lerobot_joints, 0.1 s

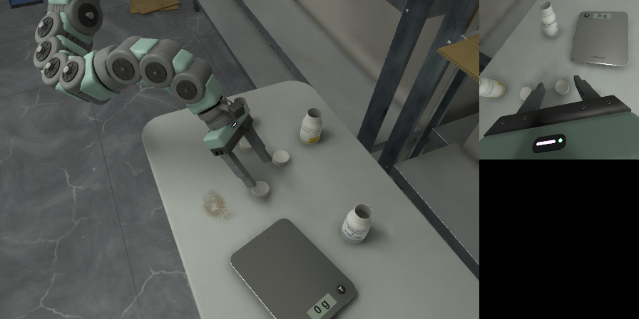R joints 36 5 29 30 -125 28 21, 548 -391 81, 52 -32 -79, -52 -85 0, 70. Torso joints 225. Base. Camera 479 -906 759, 3 63 -78, 100 -6 0
{"j1.pos": 36.0, "j2.pos": 5.1, "j3.pos": 29.1, "j4.pos": 29.9, "j5.pos": -125.2, "j6.pos": 28.0, "j7.pos": 21.0, "grip.pos": 64, "t1.pos": 225.3, "forward.pos": 0.0, "left.pos": 0.0, "turn_left.pos": 0.0}

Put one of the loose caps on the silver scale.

{"j1.pos": 35.1, "j2.pos": 4.9, "j3.pos": 29.2, "j4.pos": 29.5, "j5.pos": -125.6, "j6.pos": 27.6, "j7.pos": 20.7, "grip.pos": 64, "t1.pos": 225.3, "forward.pos": -0.1, "left.pos": 0.0, "turn_left.pos": 0.0}
